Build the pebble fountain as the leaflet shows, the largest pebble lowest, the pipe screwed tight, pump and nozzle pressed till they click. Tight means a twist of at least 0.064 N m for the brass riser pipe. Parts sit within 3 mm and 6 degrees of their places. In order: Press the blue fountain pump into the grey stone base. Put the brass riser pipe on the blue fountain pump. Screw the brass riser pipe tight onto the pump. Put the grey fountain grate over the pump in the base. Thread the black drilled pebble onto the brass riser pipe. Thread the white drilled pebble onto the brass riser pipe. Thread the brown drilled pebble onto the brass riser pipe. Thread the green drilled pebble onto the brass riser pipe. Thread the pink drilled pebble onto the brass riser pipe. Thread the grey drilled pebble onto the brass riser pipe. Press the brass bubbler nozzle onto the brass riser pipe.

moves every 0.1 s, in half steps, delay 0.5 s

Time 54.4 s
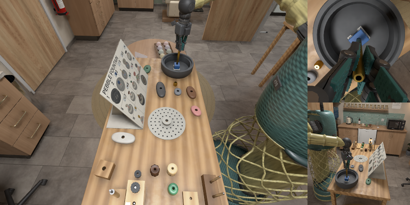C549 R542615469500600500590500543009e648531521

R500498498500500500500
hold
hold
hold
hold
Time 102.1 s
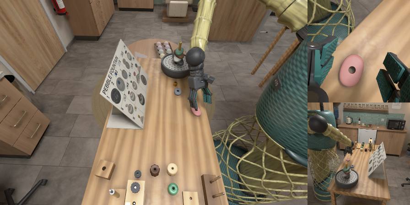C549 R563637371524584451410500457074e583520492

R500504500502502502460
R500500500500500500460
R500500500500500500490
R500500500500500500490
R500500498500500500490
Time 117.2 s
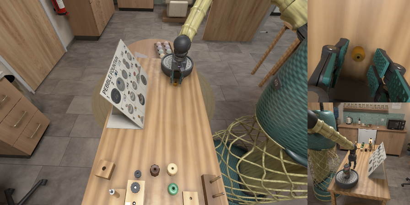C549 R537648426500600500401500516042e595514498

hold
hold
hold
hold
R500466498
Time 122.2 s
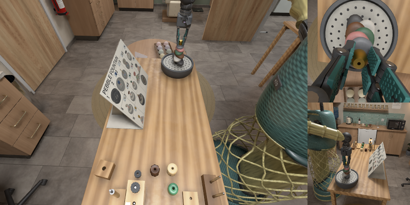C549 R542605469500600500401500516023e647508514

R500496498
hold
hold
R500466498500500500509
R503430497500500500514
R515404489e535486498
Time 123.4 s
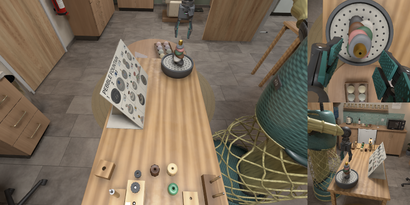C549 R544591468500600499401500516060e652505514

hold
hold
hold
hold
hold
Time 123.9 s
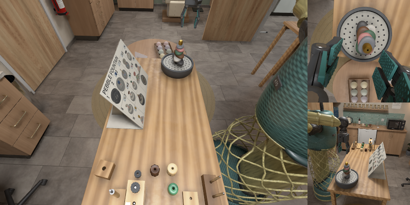C549 R549578465500600500401500516060e658503513

hold
hold
hold
hold
hold
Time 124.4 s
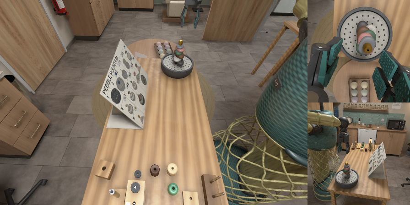C549 R549578465500600499401500516060e657503513

hold
hold
hold
hold
hold
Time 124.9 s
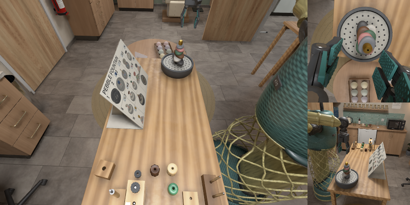C549 R549578465500600499401500516060e657503513

done
